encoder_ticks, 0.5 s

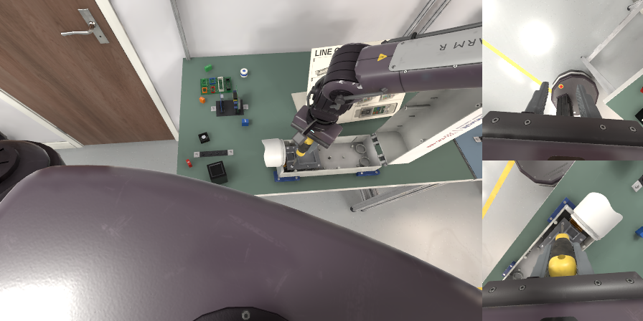R joints 114 10 -134 102 -47 16 -162, 448 -54 1058, 0 0 -100, 33 94 0, 31. L joints 67 136 -101 121 -59 0 -47, 108 539 1054, -1 0 -100, 87 -50 0, 44. Torso joints 913. Base. Head 20 66. Camera 110 23 1600, 38 14 -91, 34 -94 0
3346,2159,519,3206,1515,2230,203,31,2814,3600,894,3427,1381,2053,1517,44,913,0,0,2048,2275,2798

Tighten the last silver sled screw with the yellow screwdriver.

3293,2188,565,3193,1462,2189,479,0,2814,3600,894,3428,1381,2053,1518,44,913,0,0,2048,2275,2798
